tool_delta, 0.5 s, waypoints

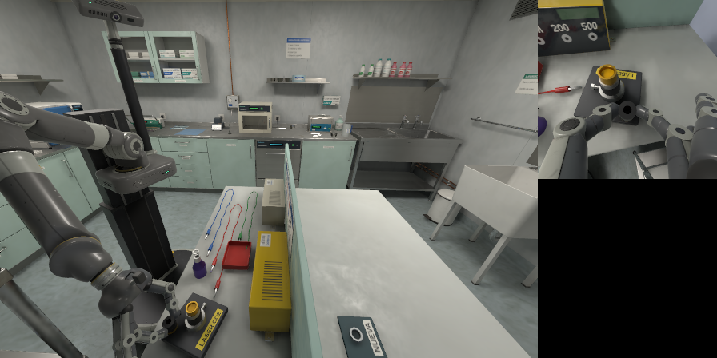R -266 568 276, 68 71 -17, -25 0 -97, 24, tips 0 -25 175, 30 113 166, 0 22 177, -30 113 167. Base. Camera 1506, 0 46 89, 100 -1 0

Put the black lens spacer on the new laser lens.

R561483476505502494485t500509497i500487508m500487496r500495503 B500500500
